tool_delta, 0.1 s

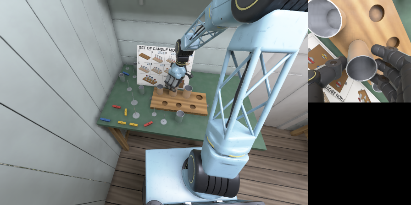R 145 650 610, -6 100 -5, -73 -8 -68, 50, tips 0 -35 176, 30 30 177, 0 38 179, -30 28 177. Base. Camera 746, 0 82 58, 100 0 0

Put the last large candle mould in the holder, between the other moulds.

R500499510500500500485t500507499i500500500m500489498r500500500 B500500500
